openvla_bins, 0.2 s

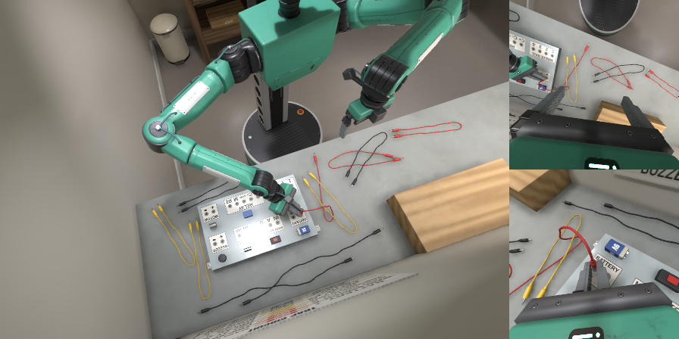R 168 160 963, 70 55 46, -46 84 -30, 11. L 318 -135 771, 10 38 92, 88 -46 10, 110. Base. Camera 1033, -10 -38 -92

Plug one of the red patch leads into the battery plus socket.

129 131 135 128 128 128 0 128 128 128 128 128 128 255 128 128 128
